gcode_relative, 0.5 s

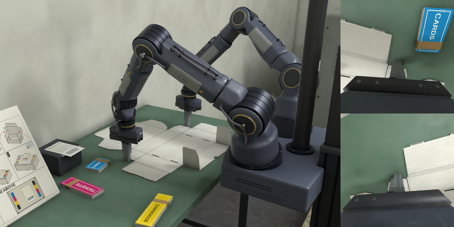R 536 -228 792, 1 3 -100, -99 17 0, 0. L 535 184 792, 1 -3 -100, 98 18 0, 0. Base. Camera -388 1267 1483, 53 -78 -34, -83 -56 1

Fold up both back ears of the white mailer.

T1 G91 G1 X-0.3 Y4.2 Z14.8
T2 G91 G1 X-0.4 Y-4.4 Z15.2
